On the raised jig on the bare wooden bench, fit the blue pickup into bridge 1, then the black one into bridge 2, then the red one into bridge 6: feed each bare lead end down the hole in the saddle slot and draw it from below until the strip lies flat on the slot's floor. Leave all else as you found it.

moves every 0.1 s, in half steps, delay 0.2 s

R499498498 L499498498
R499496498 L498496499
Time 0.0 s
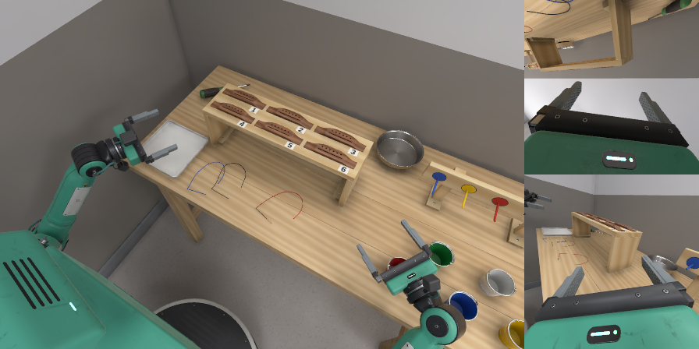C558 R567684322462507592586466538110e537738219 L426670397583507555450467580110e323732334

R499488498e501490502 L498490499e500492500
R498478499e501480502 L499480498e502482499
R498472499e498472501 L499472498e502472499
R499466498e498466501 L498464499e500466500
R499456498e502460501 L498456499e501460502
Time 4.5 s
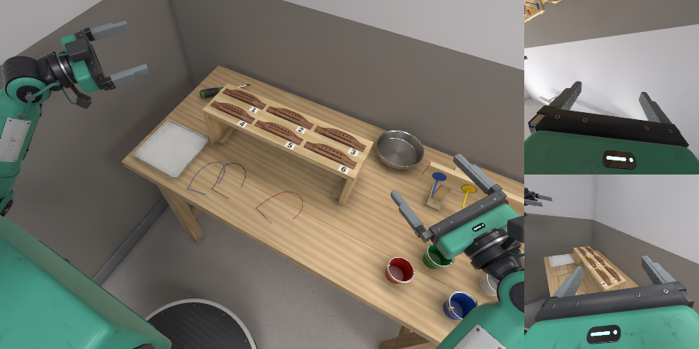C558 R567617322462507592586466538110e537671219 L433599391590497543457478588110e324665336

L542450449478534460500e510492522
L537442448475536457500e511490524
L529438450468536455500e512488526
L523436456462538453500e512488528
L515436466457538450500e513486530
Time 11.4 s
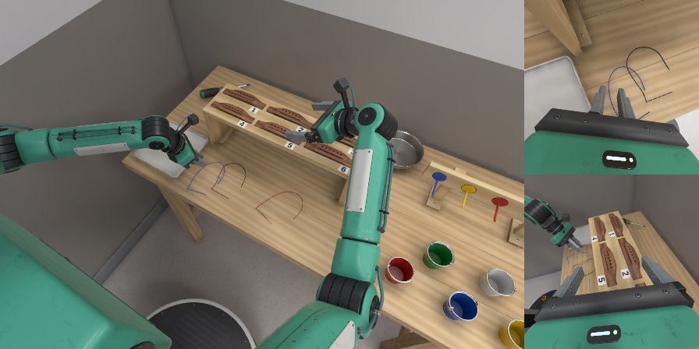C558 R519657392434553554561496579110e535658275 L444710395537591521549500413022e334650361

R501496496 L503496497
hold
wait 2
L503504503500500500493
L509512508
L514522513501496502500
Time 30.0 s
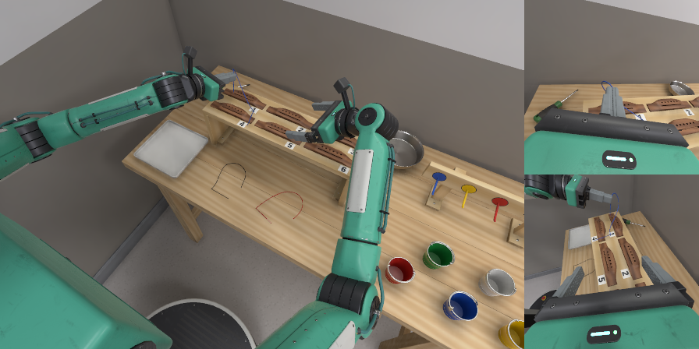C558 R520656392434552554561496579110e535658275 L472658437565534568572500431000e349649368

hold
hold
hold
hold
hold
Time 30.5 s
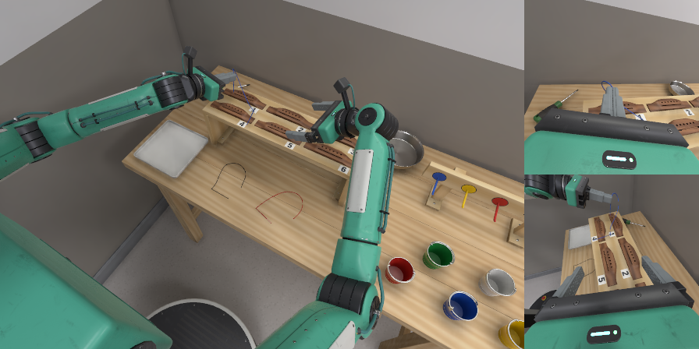C558 R520656392434552554561496579110e535658275 L472658437565534568572500431000e349649368

hold
hold
hold
hold
hold
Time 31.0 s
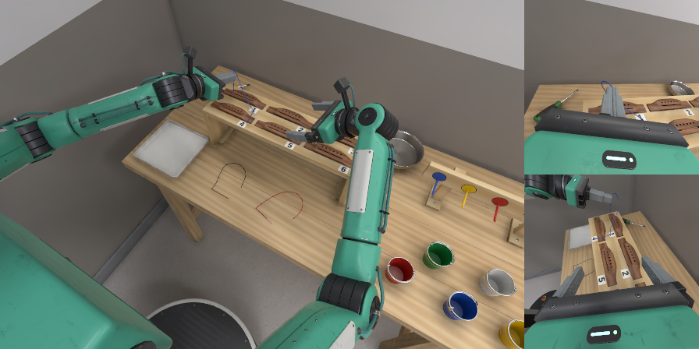C558 R520656392434552554561496579110e535658275 L472658437565534568572500431000e349649368

hold
hold
hold
hold
hold
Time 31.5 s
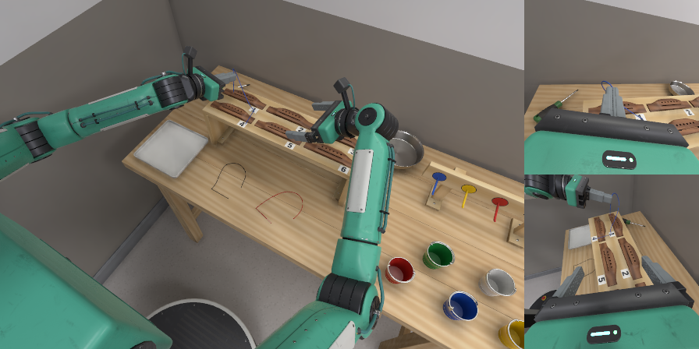C558 R520656392434552554561496579110e535658275 L472658437565534568572500431000e349649368

hold
hold
hold
hold
hold
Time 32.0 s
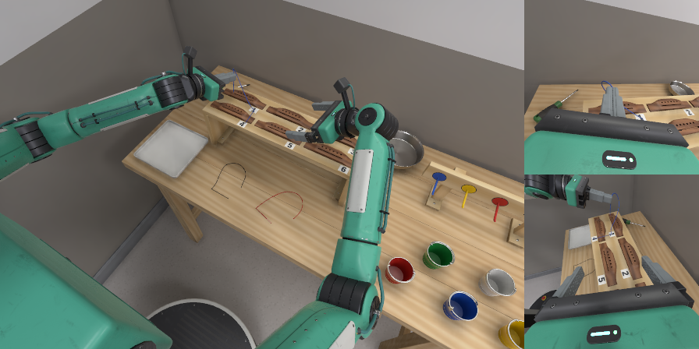C558 R520656392434552554561496579110e535658275 L472658437565534568572500431000e349649368

hold
hold
hold
hold
hold
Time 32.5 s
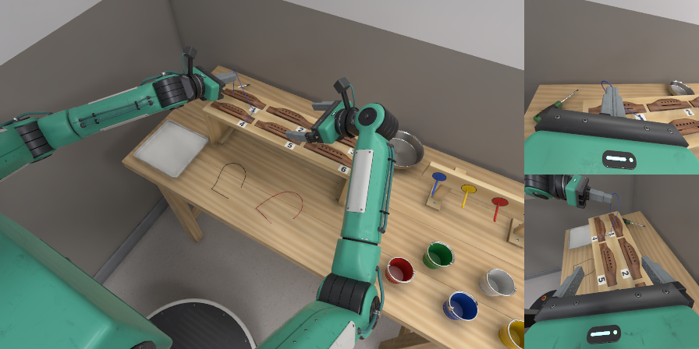C558 R520656392434552554561496579110e535658275 L472658437565534568572500431000e349649368

hold
hold
hold
hold
hold
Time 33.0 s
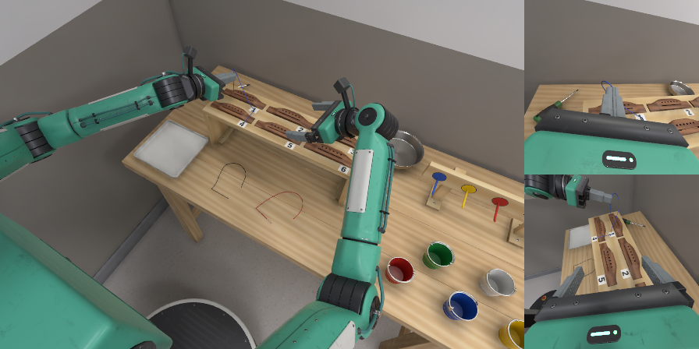C558 R520656392434552554561496579110e535658275 L472658437565534568572500431000e349649368

L500500500
L501502504499500498500
L500504506496500495500
L498506507496498495500
L498506507497498497500
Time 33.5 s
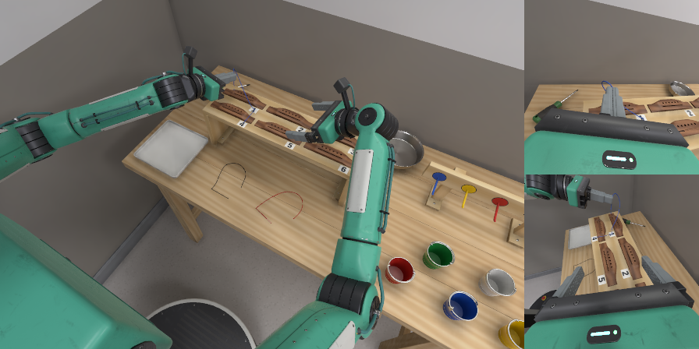C558 R520656392434552554561496579110e535658275 L472659438566534567572498431000e349649368

L501504504499500496500
L500500500
hold
L499498498
hold
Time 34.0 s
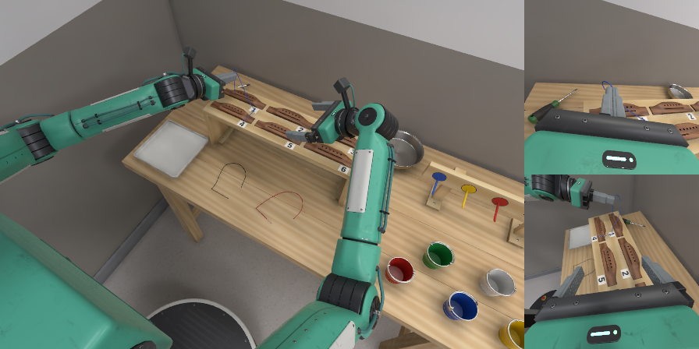C558 R520656392434552554561496579110e535658275 L472660439566533567572495431000e349650367

hold
hold
hold
hold
hold
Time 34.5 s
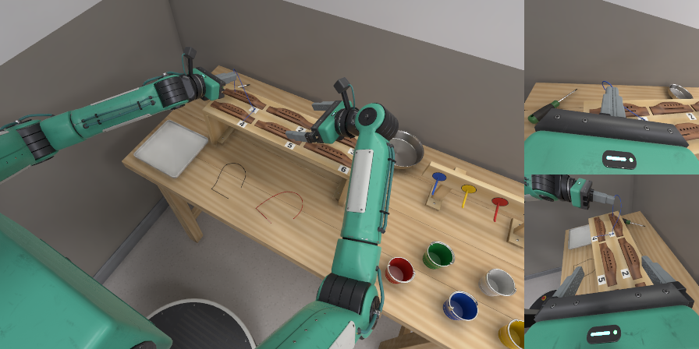C558 R520656392434552554561496579110e535658275 L472660439566533567572495431000e350650367

hold
hold
L499500496
L501502496
L501500496498500501500
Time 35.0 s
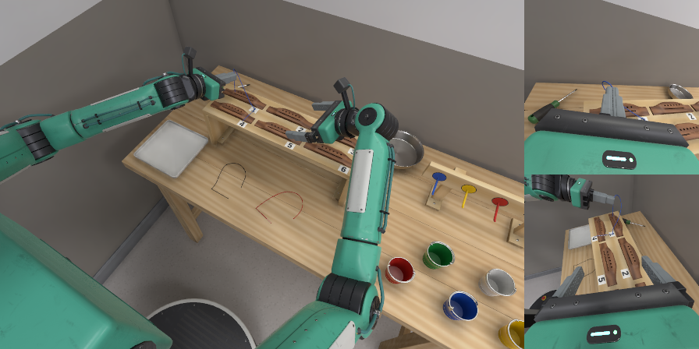C558 R520656392434552554561496579110e535658275 L472660439566533567572495431000e350650367

L499500498
L499502498
L499504498
L499502498
L499502498
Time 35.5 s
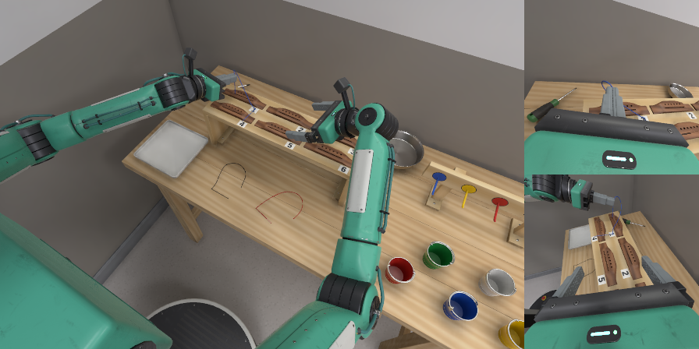C558 R520656392434552554561496579110e535658275 L472661439566534567572495431000e350650367

hold
hold
hold
L497498497502500499500
L496500495504500499500
L496502495505500496500
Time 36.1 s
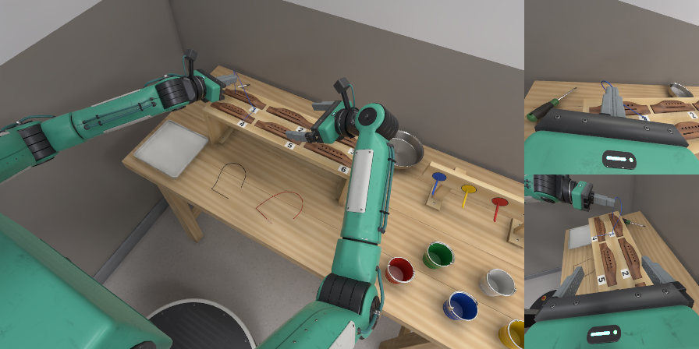C558 R520656392434552554561496579110e535658275 L472662439566534567572495431000e350651367

L496504495507500496500
L496504495506500498500
L499502496506500498500
hold
hold
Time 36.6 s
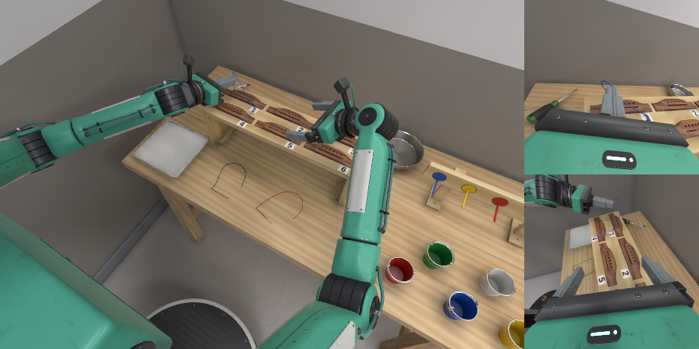C558 R520656392434552554561496579110e535658275 L471663439567529569572497431000e349654364

hold
hold
L499498496502500499500
L499500496504500499500
L500502494510500497500
L500504494513500496500
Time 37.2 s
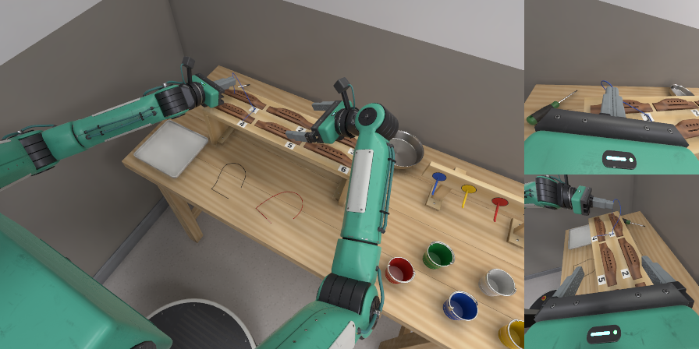C558 R520656392434552554561496579110e535658275 L471664438567527569572497431000e349656363

L498508492516498498500
L498508492516498499500
L500510494515500502500
L500510494513500502500
L500512494510498505500
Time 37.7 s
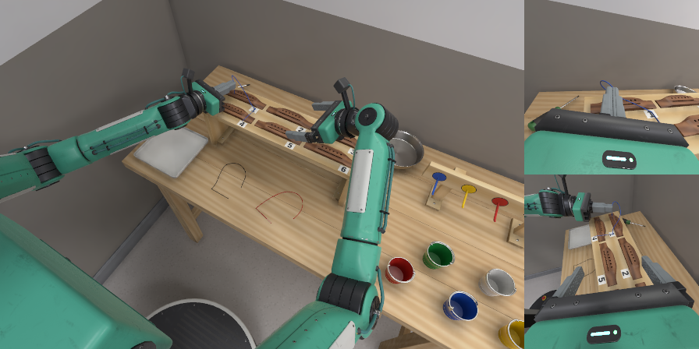C558 R520656392434552554561496579110e535658275 L471666437567516572572506431000e351663355

L501512496508498506500e509504495
L501512498502498506500e507498504
L501510498497498505500e506496507
L501506498497498505500
L499504498
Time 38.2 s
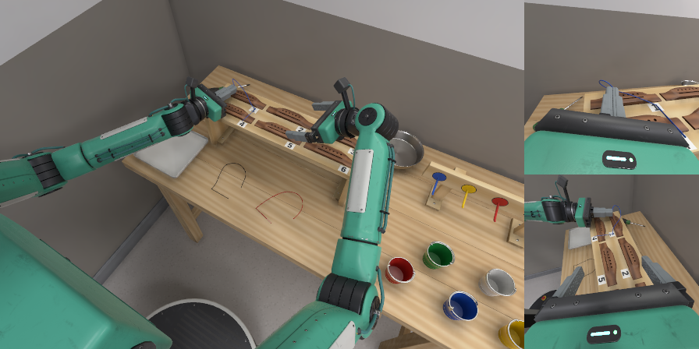C558 R520657392434552554561496579110e535658275 L472670437565517574573513433000e352665354

hold
hold
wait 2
L499496498500500500510
hold
hold
